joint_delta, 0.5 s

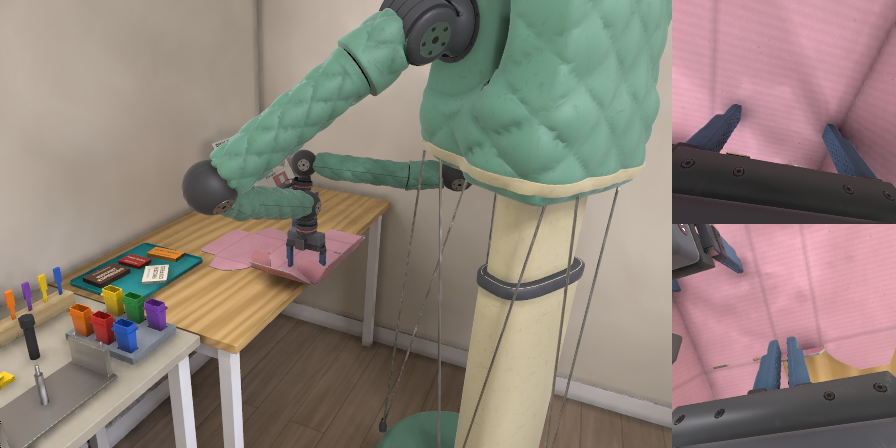R joints 29 2 -57 81 33 -89 -64, 633 210 93, -7 16 -98, 86 50 2, 10. L joints 23 51 -71 109 40 -70 2, 485 262 15, 0 0 -100, -85 -53 0, 100. Torso joints 945. Base. Camera -789 1015 798, 76 -52 -39, -55 -84 3

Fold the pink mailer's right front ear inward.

R446618510704459493529514 L499499499494501505496501
